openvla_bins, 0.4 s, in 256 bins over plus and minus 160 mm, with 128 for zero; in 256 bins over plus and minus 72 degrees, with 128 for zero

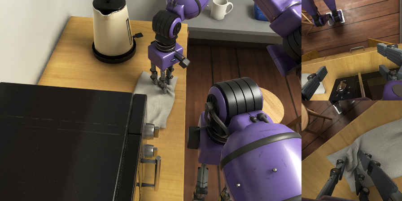R 48 -69 1013, 0 63 78, -81 46 -37, 30. L 131 160 636, -1 64 77, -10 76 -64, 128. Camera 756, 1 -64 -77

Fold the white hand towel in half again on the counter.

128 128 129 126 126 130 59 128 128 128 128 128 128 255
